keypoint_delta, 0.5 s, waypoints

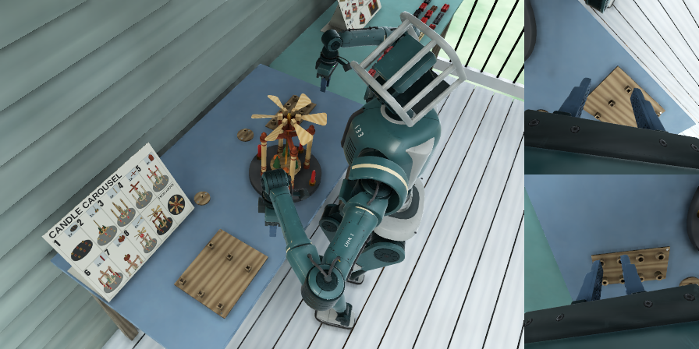R 252 1066 1303, 0 100 0, -45 0 -89, 28. L 34 1064 659, 0 100 0, -5 0 -100, 60. Base. Camera 1249, 0 78 62, 100 0 0

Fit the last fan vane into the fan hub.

R500500500 L500502500500499499499499499 B500500500
